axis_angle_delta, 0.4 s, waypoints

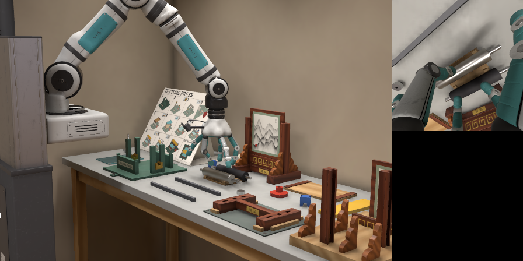R 510 -210 74, 0 0 -100, 100 6 0, 69, tips 0 -18 146, 108 -35 132, 32 44 147, -32 44 147, -106 -34 133. Base. Camera -562 -1677 494, 55 82 -17, 83 -56 0

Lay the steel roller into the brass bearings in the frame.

position: -0.2 0.1 -4.6; rotation: -0.14 -0.20 -0.97 0.2; gripper: 7.0; thumb: 0.0 0.0 0.0; index: 0.4 -0.1 -0.3; middle: 0.0 0.1 0.0; ring: 0.0 0.0 0.0; little: -0.5 -0.2 -0.3
